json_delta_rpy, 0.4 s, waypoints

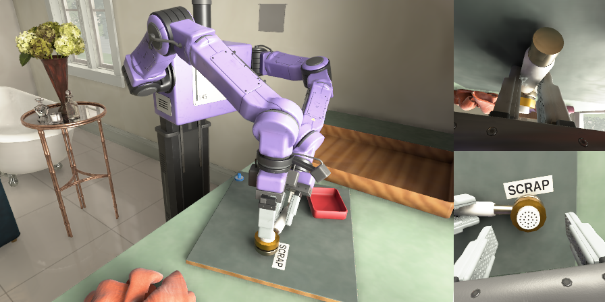R 627 -240 103, 0 0 -100, 56 -83 1, 84. L 588 -148 32, 25 -62 -74, 93 37 0, 23. Base. Camera 957 -625 497, -70 57 -43, 63 78 1

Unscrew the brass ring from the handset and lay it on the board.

{"right": {"position": {"x": -1.8, "y": 0.8, "z": -23.9}, "rotation": {"roll": 0.0, "pitch": 0.0, "yaw": 0.1}, "grip": 0.73}, "left": {"position": {"x": 0.3, "y": 0.2, "z": 0.1}, "rotation": {"roll": -0.1, "pitch": 0.0, "yaw": 0.1}, "grip": 0.15}}
